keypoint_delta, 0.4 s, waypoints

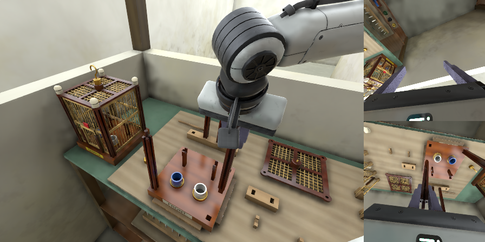R 125 281 296, 21 90 38, -87 0 50, 20. L -461 159 -3, -36 87 35, -70 0 -71, 128. Base. Head -25 37. Camera 589, 0 60 80, 100 0 0

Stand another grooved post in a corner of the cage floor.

R462501448483500508517500489 L500500500500501500500500500 B500500500
